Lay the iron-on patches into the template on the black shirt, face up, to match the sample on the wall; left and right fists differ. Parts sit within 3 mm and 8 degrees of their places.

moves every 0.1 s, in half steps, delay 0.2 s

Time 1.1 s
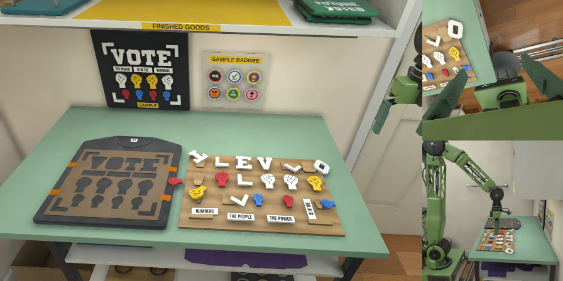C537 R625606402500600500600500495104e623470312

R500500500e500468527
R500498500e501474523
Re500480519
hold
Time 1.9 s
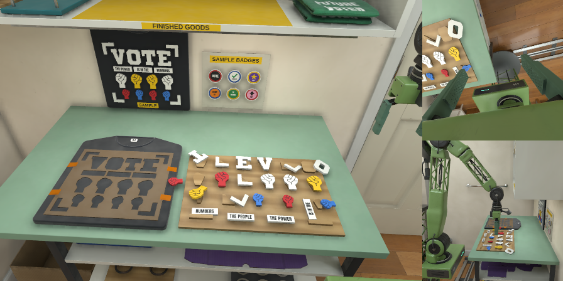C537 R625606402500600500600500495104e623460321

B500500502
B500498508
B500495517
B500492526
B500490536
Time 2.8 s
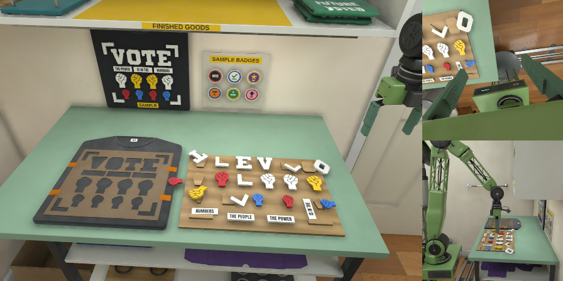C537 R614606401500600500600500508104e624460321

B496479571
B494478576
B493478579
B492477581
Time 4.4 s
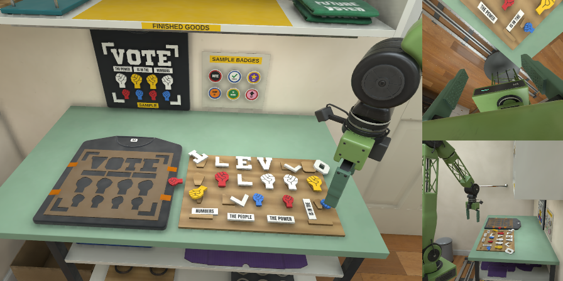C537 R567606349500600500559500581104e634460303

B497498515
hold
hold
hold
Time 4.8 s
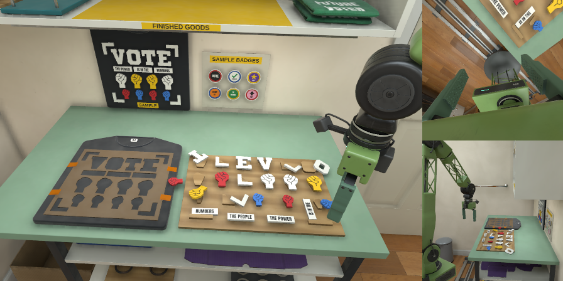C537 R565606344500600500555500584104e634460302

hold
hold
R496508505500496500460
R493520510500490500460
R487536521500484500460
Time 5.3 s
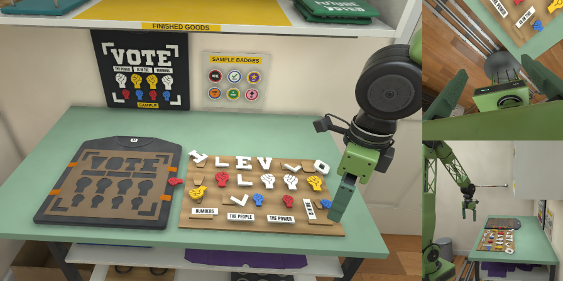C537 R565606344500600500554500584102e634460302

R483550528500480500460
R475568538500478500460
R474580544500478500466
R471584547500480500500
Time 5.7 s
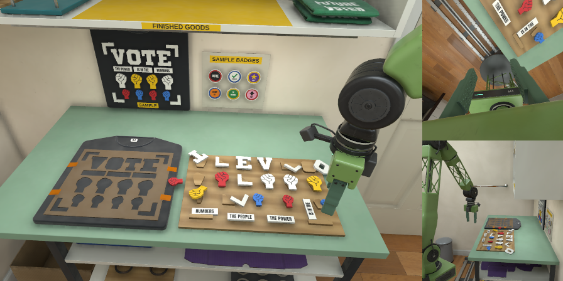C537 R561617350500600500542500591048e621462311

R471584545500480500500
R471586547502478501500
R471588547502478501500
R474582542500478500500
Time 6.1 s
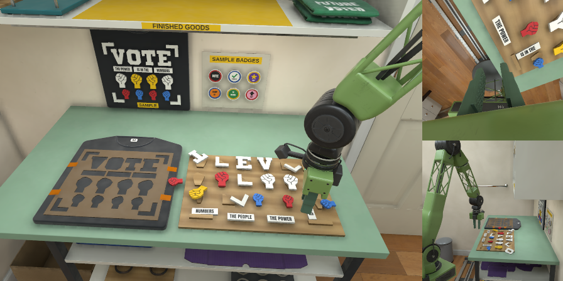C537 R555635360500600500527500596029e601471328

R479574535500480500500
R483560526501482503500
R488546519501484503500
R492530512502488501500
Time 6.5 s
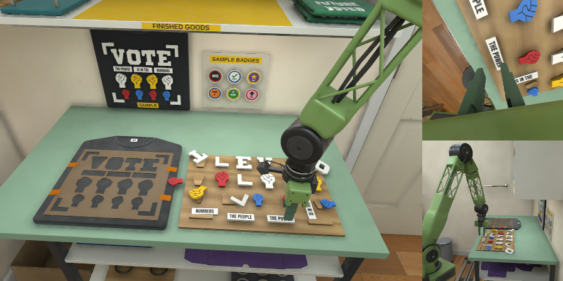C537 R550651368500600500512500599029e585481342

R496518507500492500500
R497506503500496500500
hold
hold
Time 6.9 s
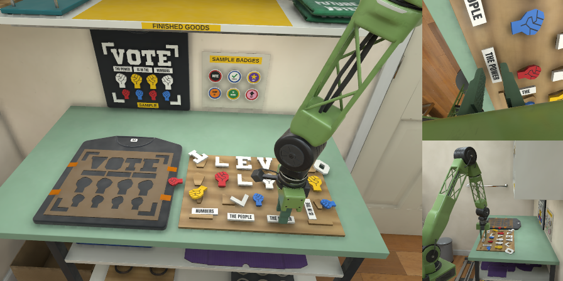C537 R549656370500600500505500600029e581484345

hold
R501508498
R501514498
R500516500
R502514501
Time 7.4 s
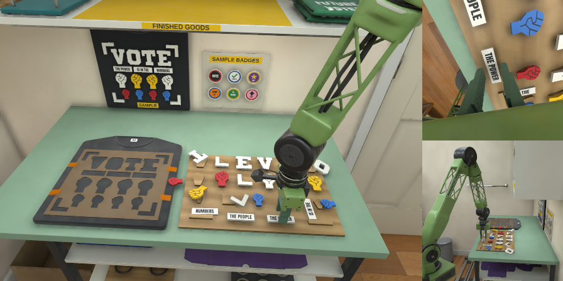C537 R549657370500600500505500600029e580485346

R500512500
R500508500
hold
hold
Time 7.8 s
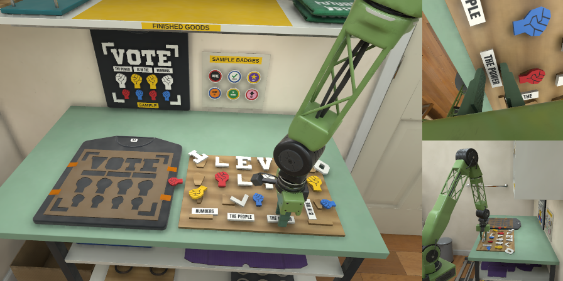C537 R549659370500600500505500600029e578486348

R500500500500500500488
hold
hold
hold
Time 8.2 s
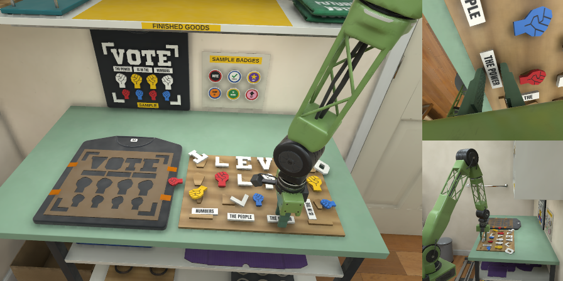C537 R549660370500600500505500600028e578486348

R500498500
R500490500
R500480500
R496474501
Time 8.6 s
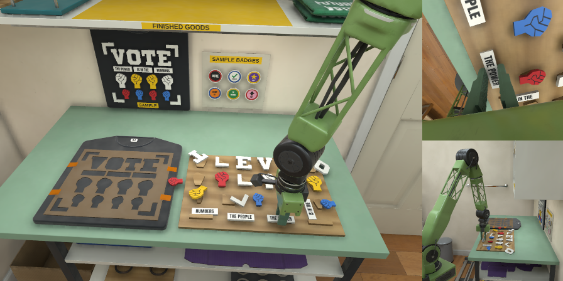C537 R549659370500600500505500600019e578486348

R489476503
R491486501
R497494501
hold
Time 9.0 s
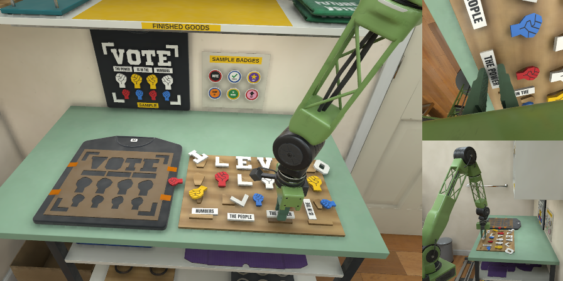C537 R548654370500600500505500600019e581483345

R500500500
R498500499
R489496503
R477490507
R456488514
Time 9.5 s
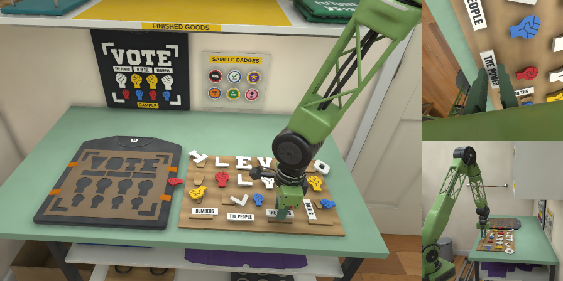C537 R548654370500600500505500600019e582483345

R437486520
R416488526
R400492532
R393496534
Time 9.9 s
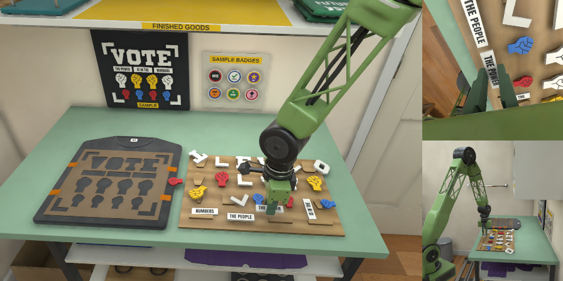C537 R537651374500600500505500600019e577485344

R394496532
R396498532
R394500532
R393502534
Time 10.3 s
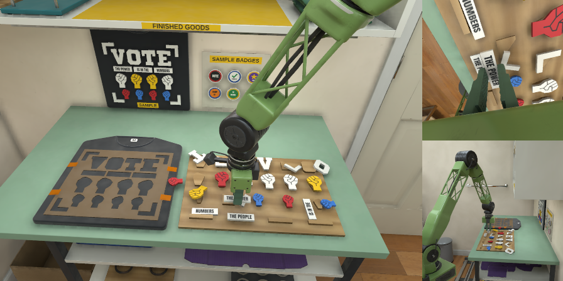C537 R517650380501600500505500600019e569490345

R393500534
R393500534
R394500532
R394502532
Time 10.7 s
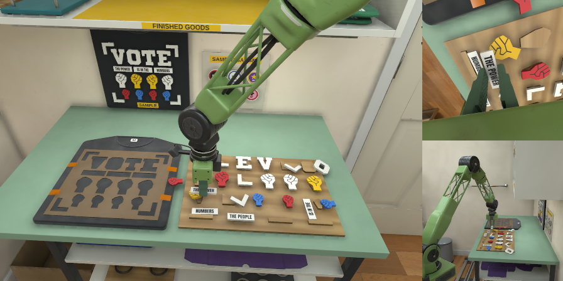C537 R491650388501600500505500600019e555501349

R394502532
R395500534
R395500534
R394502532
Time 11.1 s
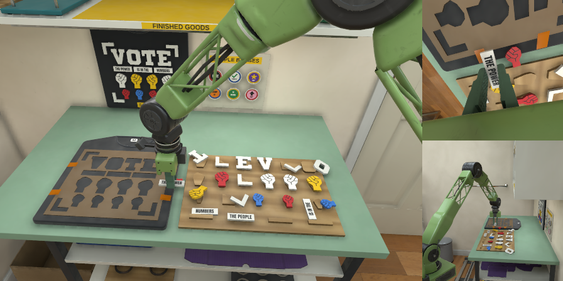C537 R469650394501600500505500600019e543513352

R394502532
R393502534
R395502534
R394506532
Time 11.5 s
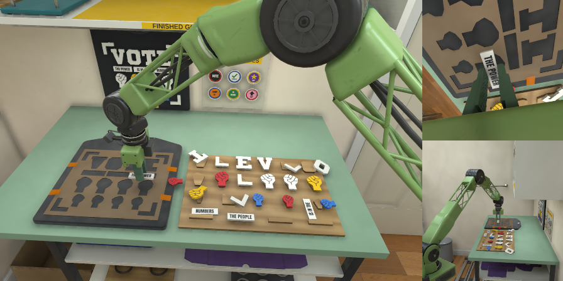C537 R449650401501600500505500600019e534523355

R396510532
R405518529
R421522526
R440524519
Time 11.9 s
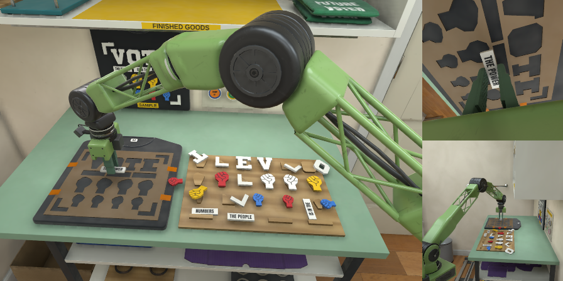C537 R423651408501600500505500600019e517548360

R456524514
R472518508
R484512505
hold
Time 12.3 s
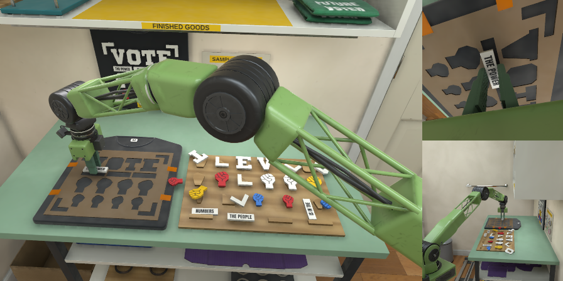C537 R412656412500600500505500600019e511563362

hold
hold
hold
R500506500
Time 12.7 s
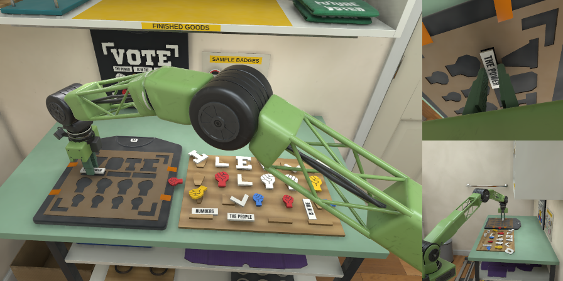C537 R410657412500600500505500600019e510564362

R500510500
R500512500
R500508500
R500506500
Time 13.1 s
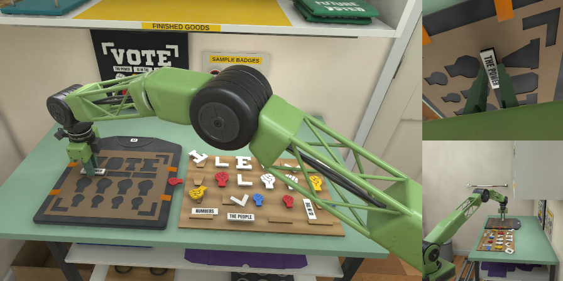C537 R410658412500600500505500600019e510565362

R500506500
hold
hold
R500500500500500500504
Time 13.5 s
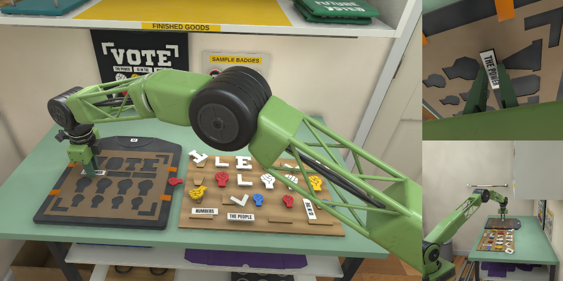C537 R410660412500600500505500600019e510565362

hold
hold
hold
hold
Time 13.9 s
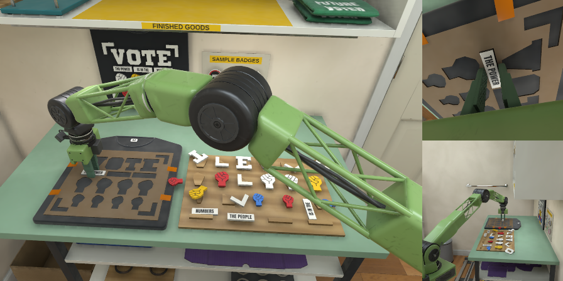C537 R410659412500600500505500600023e510565362

hold
R500488500
R502472501500502500500
R509458497500510500500
R519458493500518500540
R536462486500528500540
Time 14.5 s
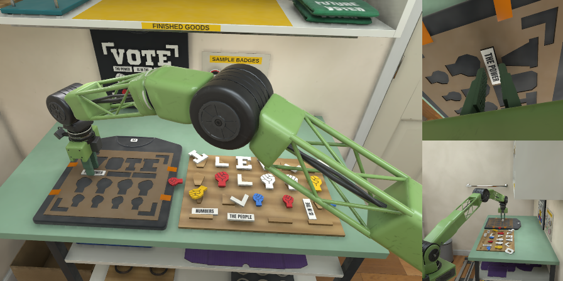C537 R411655412500600500508500600023e511562362

R555470479500534500540
R572476470500538500540
R584484465500540500532
R590494465498540499500
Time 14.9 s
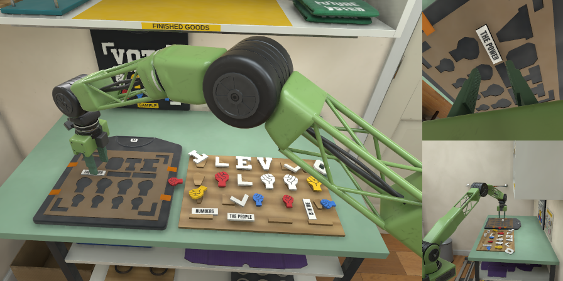C537 R422648408500600500532500595062e519545359

R590498465498538499500
R590500465499538497500
R591498463501538498500
R590498465501538498500
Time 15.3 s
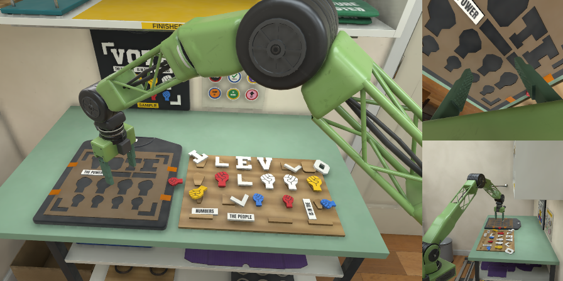C537 R441647400500600500558500582079e530527354

R589498465498538499500
R589500465498538499500
R591500463499538497500
R589498463501538498500
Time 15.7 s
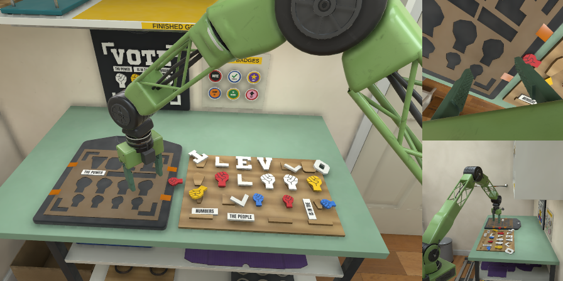C537 R458647394500600500576501565079e539516351

R589500465501540498500
R590504465499540497500
R588510467498538499500
R579516468500538500500
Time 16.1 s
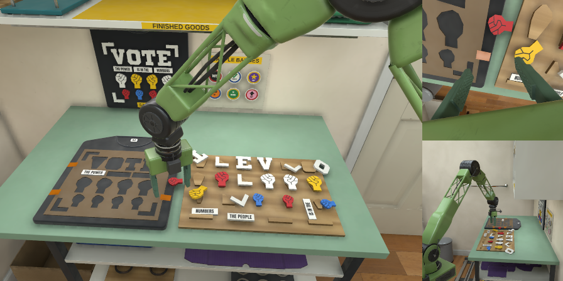C537 R480648385500600500593500536079e551502346

R567520473501538498500
R550526480499534497500
R538524487498530499500
R524516491500522500500
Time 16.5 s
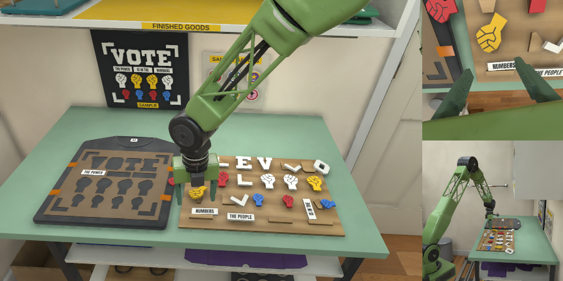C537 R494652379500600500600500510079e557498344

R513510493501514498500
R505506497
hold
hold
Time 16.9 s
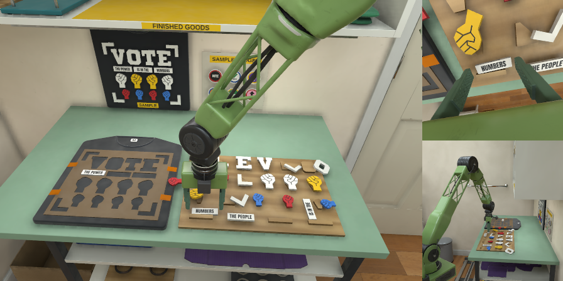C537 R498654378501600500600499498079e557498345

hold
R499508502
R501514503
R501518503
R500514500
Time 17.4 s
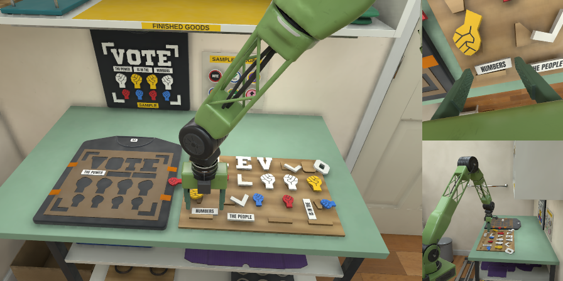C537 R498656378501600500600499498079e556499345

R500512500
R500508500
hold
hold
